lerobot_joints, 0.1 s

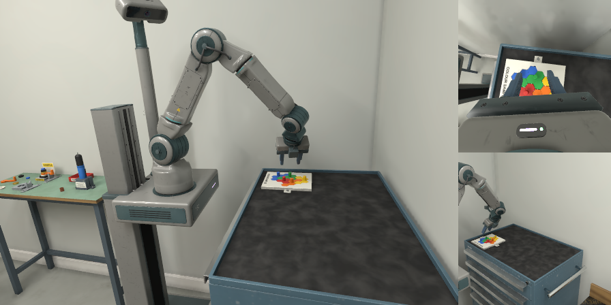R joints 11 26 15 115 -142 -51 -124, 487 138 77, -9 57 -82, 99 16 0, 52. Torso joints 585. Base. Camera 514 -874 410, -24 93 -27, 97 23 -7
{"j1.pos": 11.1, "j2.pos": 25.7, "j3.pos": 15.0, "j4.pos": 115.2, "j5.pos": -142.0, "j6.pos": -51.2, "j7.pos": -123.8, "grip.pos": 47, "t1.pos": 585.2, "forward.pos": 0.0, "left.pos": 0.0, "turn_left.pos": 0.0}

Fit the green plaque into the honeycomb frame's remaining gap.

{"j1.pos": 12.7, "j2.pos": 21.6, "j3.pos": 13.6, "j4.pos": 112.5, "j5.pos": -144.2, "j6.pos": -58.4, "j7.pos": -121.5, "grip.pos": 67, "t1.pos": 585.1, "forward.pos": 0.0, "left.pos": 0.0, "turn_left.pos": 0.0}
